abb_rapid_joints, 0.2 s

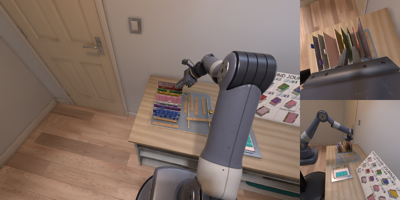R joints -1 48 67 37 69 -105, 610 131 183, 2 56 -83, 100 0 3, 16. Torso joints 510. Base. Camera 17 171 731, 62 14 -77, 22 -97 0
MoveAbsJ [-0.6,47.5,66.6,36.9,68.5,-104.7], vmax, fine, tool0;
g_MoveTo 15.7;
Set_torso [510.5];
Set_base [0.0,0.0,0.0];

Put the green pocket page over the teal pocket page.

MoveAbsJ [-0.7,48.7,66.1,37.5,67.8,-105.9], vmax, fine, tool0;
Set_base [0.0,-0.1,0.0];
